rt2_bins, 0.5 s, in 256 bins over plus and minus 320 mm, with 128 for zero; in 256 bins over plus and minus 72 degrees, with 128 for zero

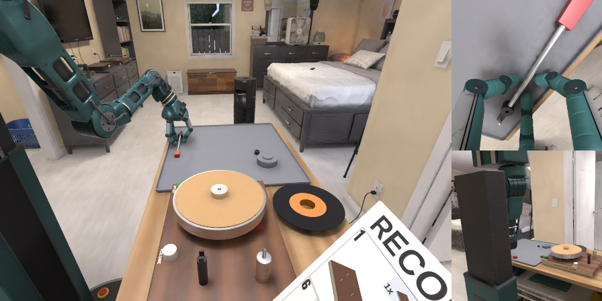R 312 367 20, 0 0 -100, -100 -2 0, 28, tips 0 -22 153, 19 11 153, -19 11 152. Base. Camera 445 -495 423, 6 88 -47, 100 -7 -1

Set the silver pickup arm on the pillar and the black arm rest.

0 128 128 128 128 128 128 237 128 132 128 125 126 128 131 127 128 128 128 128
